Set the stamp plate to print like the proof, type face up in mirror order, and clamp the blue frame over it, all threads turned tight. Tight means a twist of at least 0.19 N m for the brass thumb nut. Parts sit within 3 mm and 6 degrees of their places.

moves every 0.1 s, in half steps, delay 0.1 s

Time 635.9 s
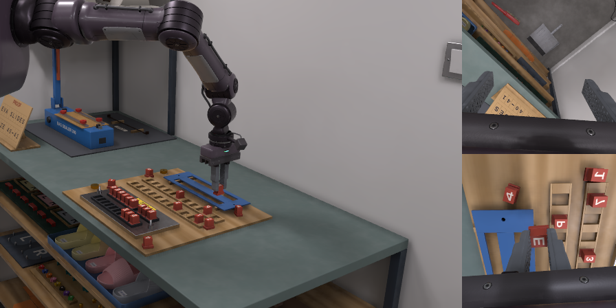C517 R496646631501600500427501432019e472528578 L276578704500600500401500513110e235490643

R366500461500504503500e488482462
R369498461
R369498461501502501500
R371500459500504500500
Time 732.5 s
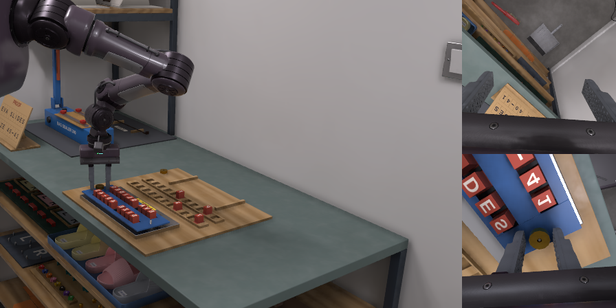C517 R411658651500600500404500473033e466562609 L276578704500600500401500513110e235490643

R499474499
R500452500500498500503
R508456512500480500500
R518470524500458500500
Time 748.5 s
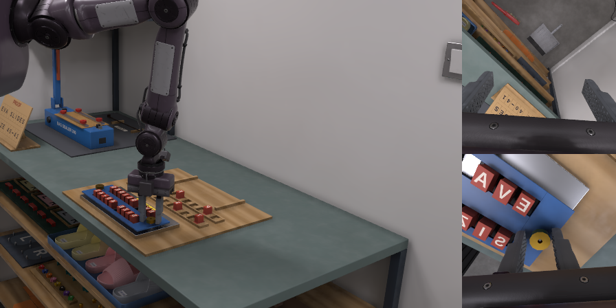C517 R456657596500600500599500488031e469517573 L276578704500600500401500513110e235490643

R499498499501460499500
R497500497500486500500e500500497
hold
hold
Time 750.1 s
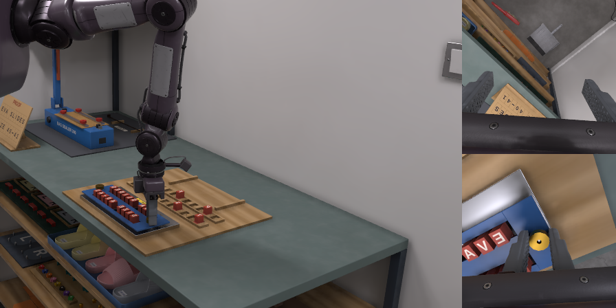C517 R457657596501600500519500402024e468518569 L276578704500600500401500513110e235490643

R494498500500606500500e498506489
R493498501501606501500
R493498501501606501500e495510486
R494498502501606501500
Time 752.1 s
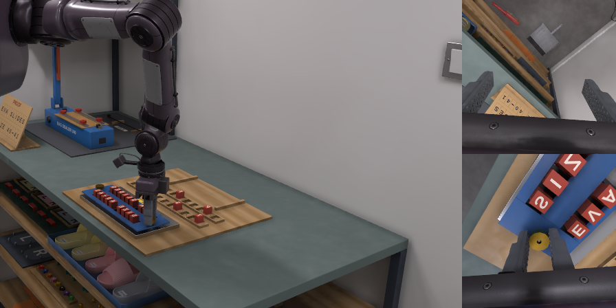C517 R455657596499600500516500599023e461526553 L276578704500600500401500513110e236490643

R500500500500500500507
hold
hold
hold
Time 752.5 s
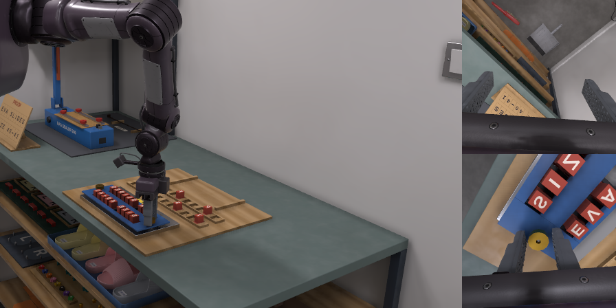C517 R456657596499600500516500599034e461526553 L276578704500600500401500513110e236490643

R500498497
R500498497501494499500
R497498497501470499500
R497496497500440500500
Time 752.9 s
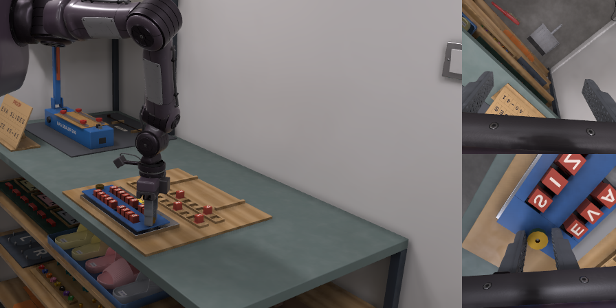C517 R456657596500600500511500599030e461526553 L276578704500600500401500513110e235490643

R499496499500416500500e510490520
R500498500500400500500
R499498499500392500500e510490520
R497500497500392500500
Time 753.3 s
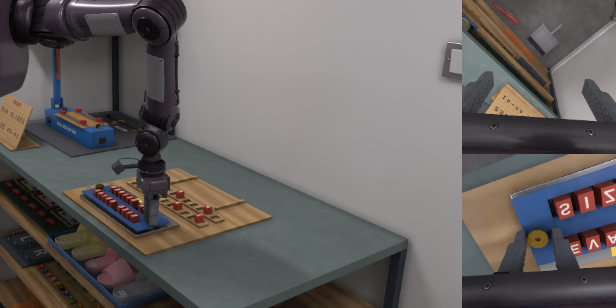C517 R456657596500600500447500585030e463523557 L276578704500600500401500513110e236490643

R499500499500392500500
R499498499500392500500e507494517
R499498499500392500500
R500500497500392500500
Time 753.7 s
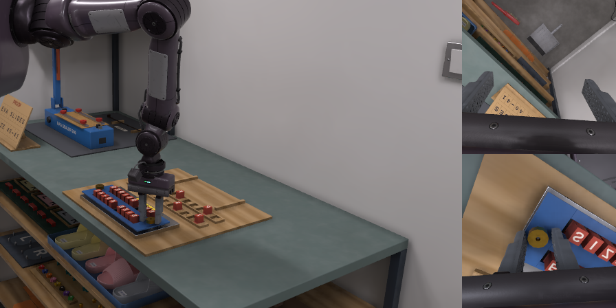C517 R456657596500600499402500518030e465521561 L276578704500600500401500513110e235490643

R499500499500390500500
R499498499500392500500e504498510
R499498499500392500500
R500498497501392499500
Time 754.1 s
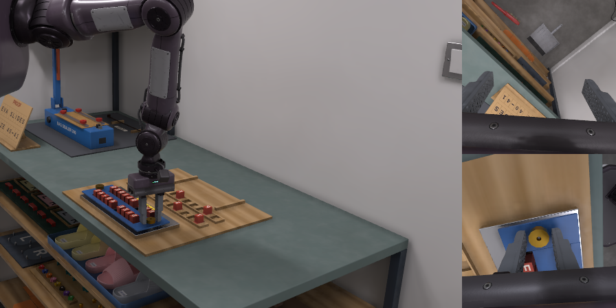C517 R456657596500600499415499447030e467519565 L276578704500600500401500513110e235490643

R499500496501392499500
R499500499500392500500
R500498500500392500500e502498509
R499498499500392500500
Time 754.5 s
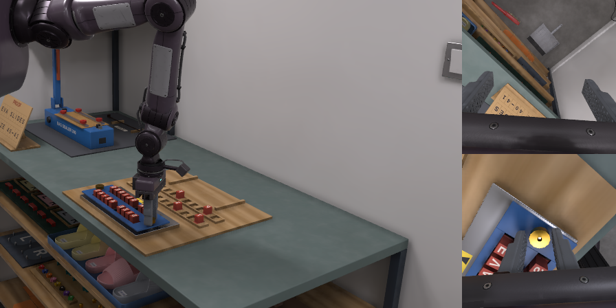C517 R456657596500600499493499400030e468518568 L276578704500600500401500513110e235490643

R499498499501392499500
R497500497501390499500
R499500499500392500500e502498506
R499498499500394500500
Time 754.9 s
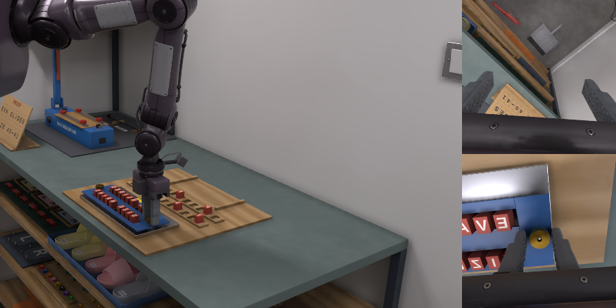C517 R456657596501600500569500428030e468517571 L276578704500600500401500513110e236490643

R499498499500408500500
R497500497500428500469
R499500499500458500500
hold
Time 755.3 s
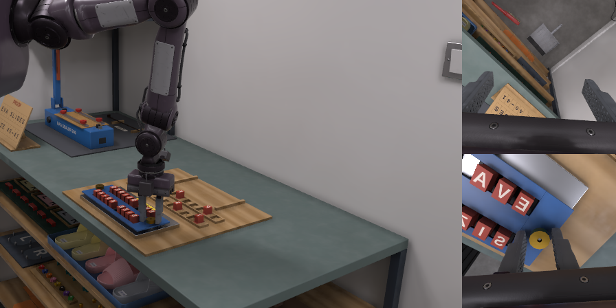C517 R456657596500600500598500482030e469516572 L276578704500600500401500513110e235490643

hold
hold
hold
R499498499500506500500
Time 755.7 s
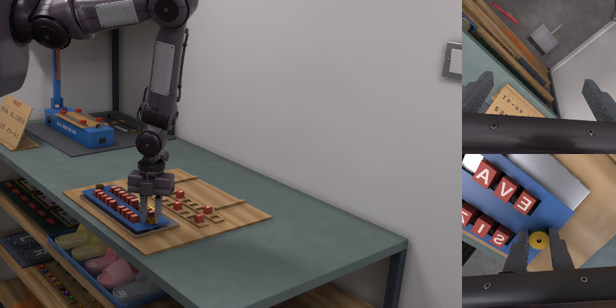C517 R456657596500600500599500484024e469516573 L276578704500600500401500513110e235490643

R499498499500530500500
R499498499500560500500
R499498499500588500500e497504484
R497498500500604500500
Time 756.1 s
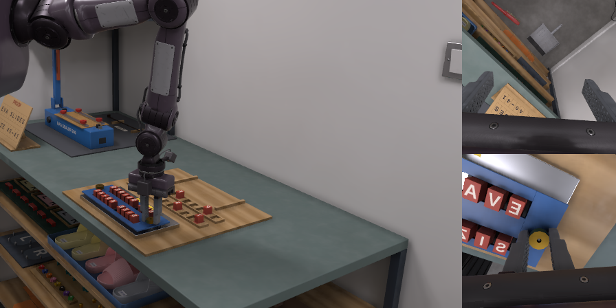C517 R456657596500600500588500453024e469516572 L276578704500600500401500513110e235490643

R497498500501610499500
R496498498501612499500
R496498498500612500500
R497498500500612500500e497508487
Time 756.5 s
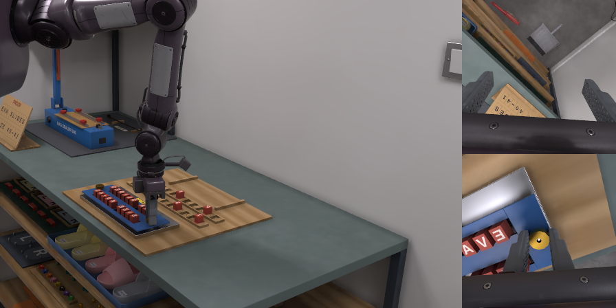C517 R456657596501600500524500403024e468517570 L276578704500600500401500513110e235490643

R497498500500612500500
R496498501500612500500
R496498501500612500500e497510487
R496498501501612501500
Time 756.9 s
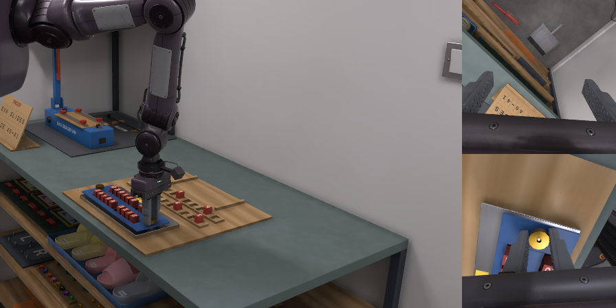C517 R456657596501600499442500419024e467519567 L276578704500600500401500513110e236490643

R496498501501612501500
R496498501500612500500e495508486
R497498503500612500500
R497500503501612499500
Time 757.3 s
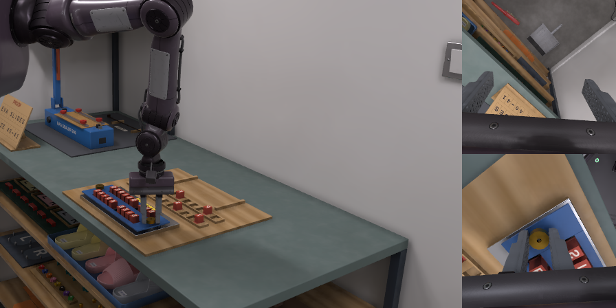C517 R456657596500600499402500481024e466520564 L276578704500600500401500513110e236490643

R497500503501612499500e493510480
R499500501503612500500
R499500501503612500500
R499500501500612500500e489514475
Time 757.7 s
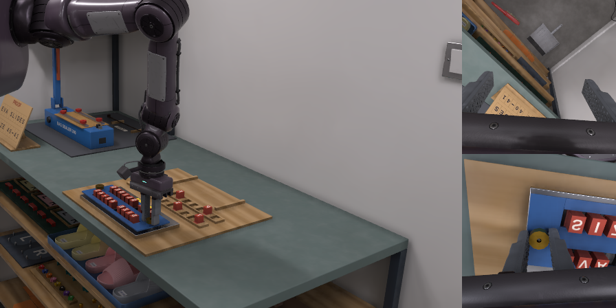C517 R456657596499600499429500570023e465522559 L276578704500600500401500513110e236490643

R499500501500612500500
R499500501501606499500
R499500501501580499500
R500498500500550500500e491510484
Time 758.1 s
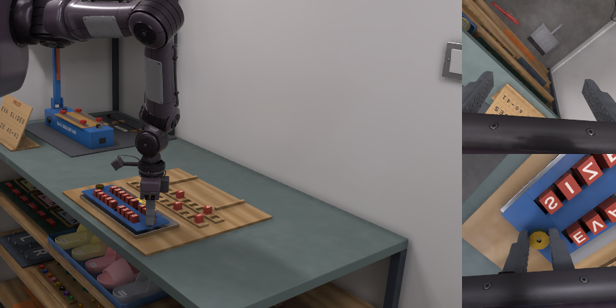C517 R456657596499600500501500600023e462525555 L276578704500600500401500513110e236490643

R503498500500536500500e477526462
R503498500501534499500e452554430
R500498500501522499500e455550443
R500498500501508499500
